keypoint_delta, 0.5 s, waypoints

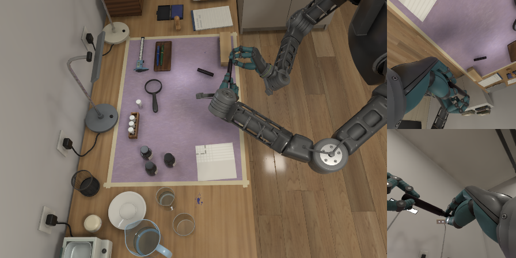R 88 988 838, -98 0 18, 4 -98 21, 7, tips 16 34 124, 25 54 126, 6 58 124, -10 43 56. L 66 984 733, 14 6 99, -19 -98 9, 12, tips 15 -33 124, 23 -59 125, 6 -61 125, -10 -40 65. Base. Camera 1243, -6 88 47, 100 7 0

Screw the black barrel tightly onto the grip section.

R501500499500494503499508499t503514496i497490496m500496498r500500500 L501500499523517496480479505t500496499i500502499m500503499r500499497 B500500500
